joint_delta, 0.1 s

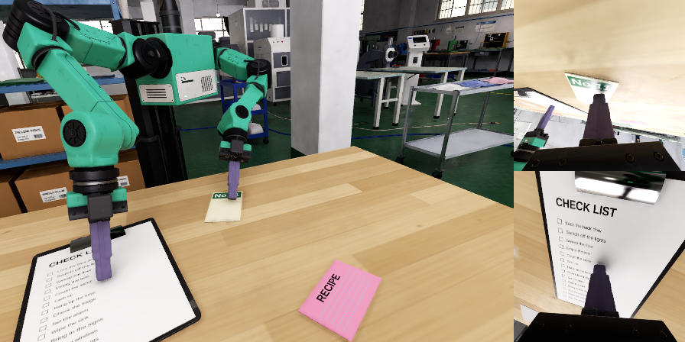R joints 12 109 -54 101 82 -44 40, 315 -610 19, 8 -29 -95, 50 84 -21, 0. L joints 74 -10 -116 80 38 -28 73, 394 -302 18, 23 -68 -69, 82 52 -24, 0. Torso joints 722. Camera 709 -825 336, -39 83 -39, 92 40 -6

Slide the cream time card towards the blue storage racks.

R497487503489499496494500 L562565481569605505449500 T499
